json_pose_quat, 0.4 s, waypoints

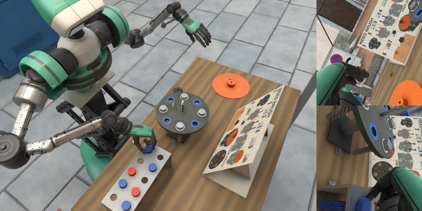R 482 -165 136, 42 -25 -87, 53 85 1, 15, tips 14 24 124, 15 65 126, 6 43 73, -10 40 65, -21 39 59. L 418 450 253, 47 17 -87, -80 51 -33, 96, tips 15 12 123, 21 -106 124, 4 -106 125, -13 -107 122, -28 -104 102. Base. Camera 805 -538 966, -37 54 -76, 86 51 -5
{"right": {"position": [0.482, -0.165, 0.136], "rotation": [0.243, 0.268, 0.930, -0.066], "gripper": 0.015, "thumb": [0.014, 0.024, 0.124], "index": [0.015, 0.065, 0.126], "middle": [0.006, 0.043, 0.073], "ring": [-0.010, 0.040, 0.065], "little": [-0.021, 0.039, 0.059]}, "left": {"position": [0.418, 0.450, 0.253], "rotation": [0.255, -0.494, 0.830, -0.047], "gripper": 0.096, "thumb": [0.015, 0.012, 0.123], "index": [0.021, -0.106, 0.124], "middle": [0.004, -0.106, 0.125], "ring": [-0.013, -0.107, 0.122], "little": [-0.028, -0.104, 0.102]}, "base": [0.000, 0.000, 0.000]}

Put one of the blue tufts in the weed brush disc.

{"right": {"position": [0.482, -0.166, 0.152], "rotation": [0.239, 0.268, 0.931, -0.069], "gripper": 0.000, "thumb": [0.016, 0.040, 0.120], "index": [0.017, 0.050, 0.121], "middle": [0.006, 0.043, 0.069], "ring": [-0.010, 0.040, 0.061], "little": [-0.020, 0.039, 0.055]}, "left": {"position": [0.419, 0.450, 0.253]}}
